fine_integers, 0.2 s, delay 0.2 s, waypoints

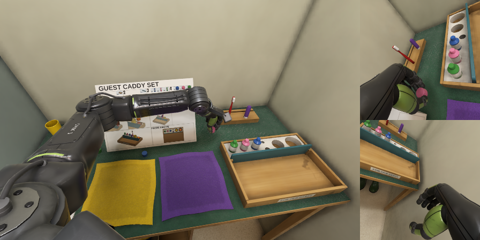R 386 -381 195, -1 -2 -100, 97 24 -1, 42, tips 15 18 124, 21 75 125, 4 75 125, -12 76 122, -28 78 109. L 581 160 124, 0 0 -100, -97 26 0, 16, tips 15 -32 124, 21 -63 125, 3 -64 125, -12 -58 122, -28 -60 110. Base. Head 30 42. Camera 95 41 610, 64 37 -67, 50 -87 0
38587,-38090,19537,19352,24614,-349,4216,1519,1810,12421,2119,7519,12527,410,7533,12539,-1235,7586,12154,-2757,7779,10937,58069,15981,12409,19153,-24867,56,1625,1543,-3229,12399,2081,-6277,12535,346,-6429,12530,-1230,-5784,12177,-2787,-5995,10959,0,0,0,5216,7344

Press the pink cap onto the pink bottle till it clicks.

38569,-38075,19552,19367,24630,-376,4225,1537,1747,12422,2115,7525,12524,414,7584,12538,-1232,7568,12151,-2799,7738,10926,59319,11331,13608,21362,-22998,38,152,1616,-4265,12105,2041,-5592,12346,401,-5977,12351,-1232,-5857,12179,-2781,-5992,10961,-8,0,-3,5191,7341
